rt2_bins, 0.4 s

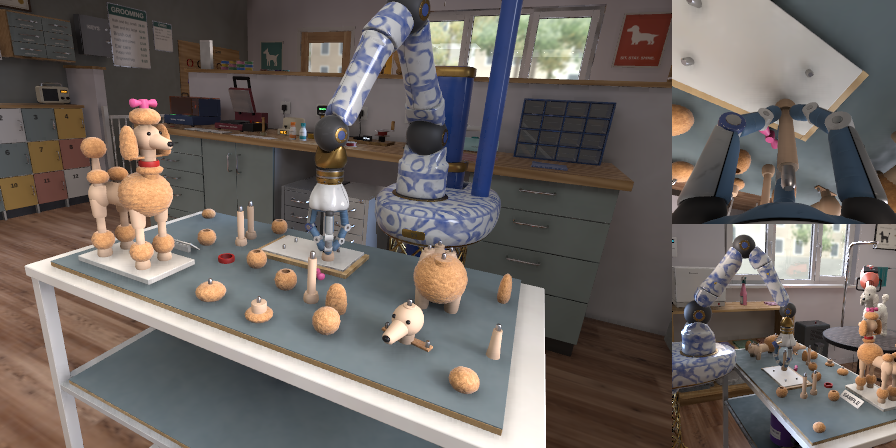R 427 -105 58, 0 1 -100, 0 100 1, 13, tips 0 -12 146, 14 8 146, -13 8 145. Base. Camera 1176 278 385, -85 -42 -31, -45 89 5

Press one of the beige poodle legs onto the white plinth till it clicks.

0 128 128 128 128 128 128 207 128 122 128 133 131 128 122 131 128 128 128 128
